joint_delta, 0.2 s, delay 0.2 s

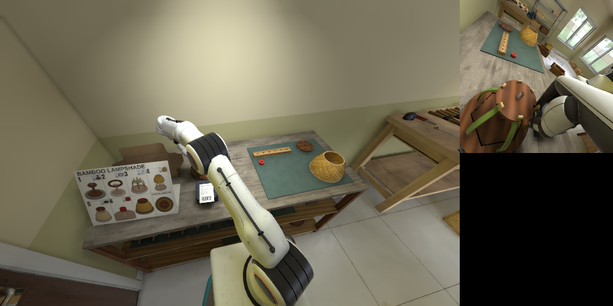R joints -27 55 57 -64 125 104, 637 194 133, -3 -1 -100, -49 -87 2, 0, tips 20 51 176, 23 80 179, 9 64 89, -15 61 80, -31 59 74. Torso joints 573. Base. Camera 22 142 822, 69 -14 -71, -19 -98 0

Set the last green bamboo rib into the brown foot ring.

R500500500500498502502t500499500i500503500m500500500r500500499l500500501
